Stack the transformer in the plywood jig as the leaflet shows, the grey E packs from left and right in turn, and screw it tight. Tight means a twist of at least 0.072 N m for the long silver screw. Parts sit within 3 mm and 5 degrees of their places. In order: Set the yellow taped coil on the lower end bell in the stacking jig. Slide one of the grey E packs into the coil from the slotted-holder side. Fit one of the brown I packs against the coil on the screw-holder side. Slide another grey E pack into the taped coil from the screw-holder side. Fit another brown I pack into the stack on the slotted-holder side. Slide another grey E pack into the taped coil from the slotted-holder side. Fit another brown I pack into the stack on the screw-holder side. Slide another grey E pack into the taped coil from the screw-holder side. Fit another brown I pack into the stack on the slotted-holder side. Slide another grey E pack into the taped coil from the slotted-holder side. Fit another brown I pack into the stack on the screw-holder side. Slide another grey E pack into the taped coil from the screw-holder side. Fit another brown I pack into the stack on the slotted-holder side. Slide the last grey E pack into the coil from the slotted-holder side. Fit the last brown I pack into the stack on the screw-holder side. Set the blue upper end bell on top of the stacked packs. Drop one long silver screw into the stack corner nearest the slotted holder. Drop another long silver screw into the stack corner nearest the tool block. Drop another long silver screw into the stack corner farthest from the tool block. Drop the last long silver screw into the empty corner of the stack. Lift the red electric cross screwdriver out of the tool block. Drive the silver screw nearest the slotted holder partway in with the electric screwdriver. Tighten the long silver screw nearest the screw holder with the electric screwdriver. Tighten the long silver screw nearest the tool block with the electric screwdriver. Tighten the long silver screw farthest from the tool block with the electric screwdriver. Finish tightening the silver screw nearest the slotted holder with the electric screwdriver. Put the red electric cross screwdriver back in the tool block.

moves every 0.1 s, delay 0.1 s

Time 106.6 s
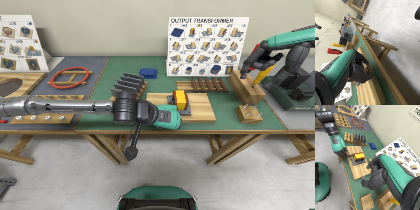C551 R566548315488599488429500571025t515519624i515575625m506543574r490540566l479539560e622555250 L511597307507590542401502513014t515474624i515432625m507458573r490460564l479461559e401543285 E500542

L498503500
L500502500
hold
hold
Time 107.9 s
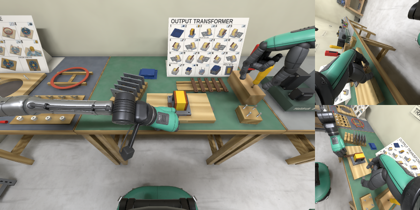C550 R566549315488599488429500571025t515519624i515575625m506543574r490540566l479539560e622555250 L511599308507590542401500516014t515474624i515432625m507457574r490460566l478461559e401543285 E500542

L501499505
L501499505
L500499505
L500500506
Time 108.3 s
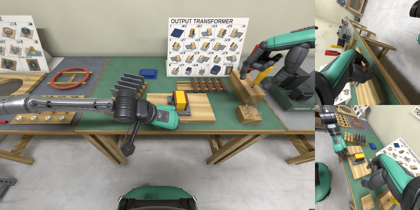C550 R566549315488599488429500571025t515519624i515575625m506543574r490540566l479539560e622555250 L511599310507590542401500516014t515474624i515432625m507457574r490460566l478461559e401543285 E500542

L500500506
L500500506
L500500506
L500499506
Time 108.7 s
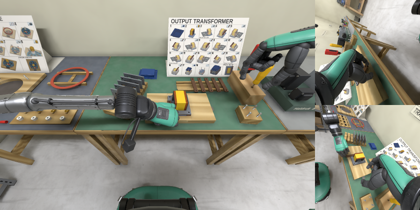C550 R566549315488599488429500571025t515519624i515575625m506543574r490540566l479539560e622555250 L511599313507591542401500516014t515474624i515432625m507457574r490460566l478461559e402543286 E500542

L499499505
L499500505
L500500506
L500500506
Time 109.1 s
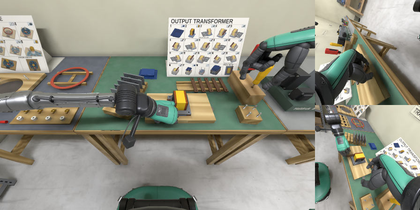C550 R566549315488599488429500571025t515519624i515575625m506543574r490540566l479539560e622555250 L511599315507591542401500516014t515474624i515432625m507457574r490460566l478461559e402542286 E500542

L500499506
L500499506
L500500506
L500500505
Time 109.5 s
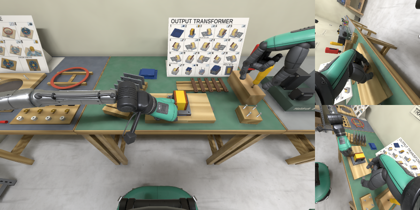C550 R566549315488599488429500571025t515519624i515575625m506543574r490540566l479539560e622555250 L511599318507590542401501516014t515474624i515432625m507457574r490460566l478461559e402542287 E500542

L500500505
L500500505
L499500505
L499500504
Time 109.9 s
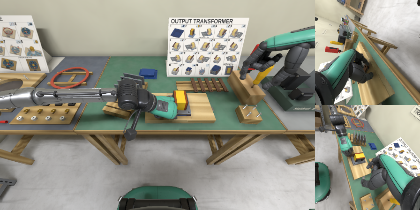C550 R566549315488599488429500571025t515519624i515575625m506543574r490540566l479539560e622555250 L511599320507590542401500516014t515474624i515432625m507457574r490460566l478461559e403542287 E500542

L500499503
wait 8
L500500500
L500500501
hold
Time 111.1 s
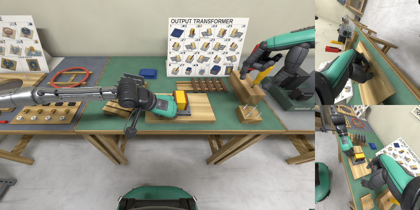C550 R566549315488599488429500571025t515519624i515575625m506543574r490540566l479539560e622555250 L511599321507590542401500516014t515474624i515432625m507457574r490460566l478461559e403542287 E500542

L500500501
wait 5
L500499500
hold
hold
hold
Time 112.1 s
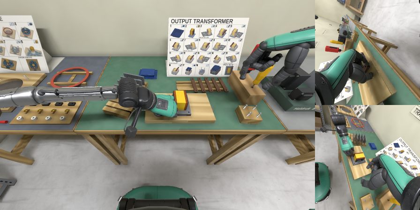C550 R566549315488599488429500571025t515519624i515575625m506543574r490540566l479539560e622555250 L511599321507590542401500516014t515474624i515432625m507457574r490460566l478461559e403542287 E500542

L500499499t500506500i500495500
L500498497t500507500i500493500
L500494494t500506500
L500490492
L499485492
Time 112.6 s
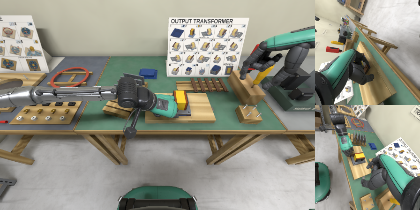C550 R566549315488599488429500571025t515519624i515575625m506543574r490540566l479539560e622555250 L511597319507590542401501516025t515481624i515426625m507457574r490460566l478461559e403541287 E500542

L499483493
L500485495
L500490497
L500495498
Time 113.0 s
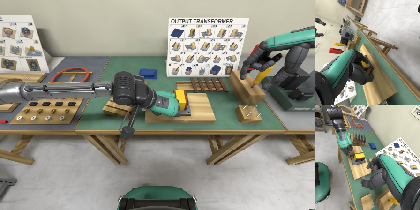C550 R566549315488599488429500571025t515519624i515575625m506543574r490540566l479539560e622555250 L511591317507590542401500516025t515481624i515425625m507457574r490460566l478461559e402538286 E500542

hold
L500499500
hold
R500499500
R500495499e501494499 L500495500e501499499
R500488499e501486497 L500488500e501499496
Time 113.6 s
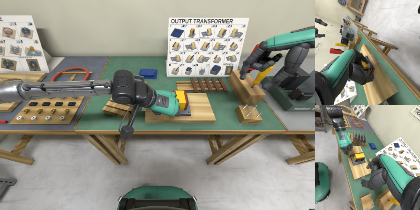C550 R566549315488599488429500571025t515519624i515575625m506543574r490540566l479539560e623554250 L511590316507590542401500516025t515481624i515425625m507457574r490460566l478461559e401538286 E500542

R500480498e500478497 L500480499e501496492
R500474498e500474497 L500475499e502493491
R500472499e499473499 L500473499e502490492
R500477500e499476498 L500477500e502488493
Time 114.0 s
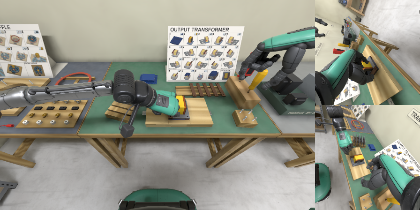C548 R567548318488599488429500571025t515519624i515575625m506543574r490540566l479539560e623552253 L511589320507590542401501516025t515481624i515425625m507457574r490460566l478461559e402544287 E500542

R500480501e499478497 L500480501e502487493
R500480501e499478497 L500480500e502487493
R499478500e499477498 L500479499e502486493
R499479500e499477498 L499479500e502486494
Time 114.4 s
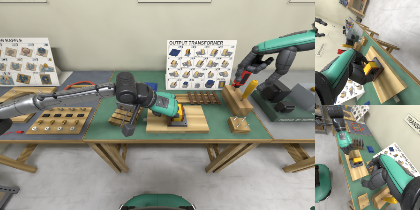C546 R566549322488599488429500571025t515519624i515575625m506543574r490540566l479539560e622552255 L511590324507590542401501516025t515481624i515425625m507457574r490460566l478461559e403548287 E500542

R500480500e499479498 L499481500e503488494
R500482501e499480498 L500482500e503489494
R500483501e499480497 L500482500e504490494
R500486501e499481496 L500487500e504492493
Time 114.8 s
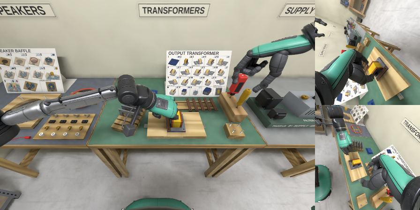C545 R566550325488599488429500571025t515519624i515575625m506543574r490540566l479539560e622553258 L511591327507590542401501516025t515481624i515425625m507457574r490460566l478461559e404553288 E500542

Re500487496 L500493500e504498494
L500498500e503503497
L500501500
hold
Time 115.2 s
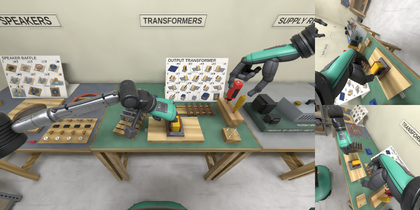C544 R566553327488599488429500571025t515519624i515575625m506543574r490540566l479539560e622555258 L511594328507590542401501516025t515481624i515425625m507457574r490460566l478461559e405559287 E500542

hold
hold
B503500500
B511500500
